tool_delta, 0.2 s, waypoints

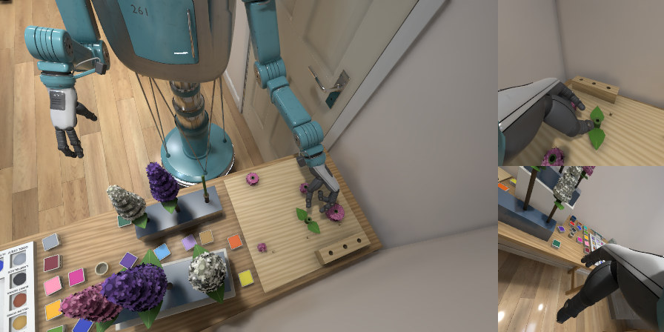R -387 589 364, 0 100 0, -7 0 -100, 96, tips 15 -12 123, 21 106 124, 4 106 125. L 273 693 215, -21 77 -60, -94 0 33, 14, tips 15 -26 125, 16 -68 125, 6 -43 74. Base. Camera 761, 9 89 44, 100 -10 0

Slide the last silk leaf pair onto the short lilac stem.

R500500500 L503498528500500500499t500500499i500500500m500500500 B500500500
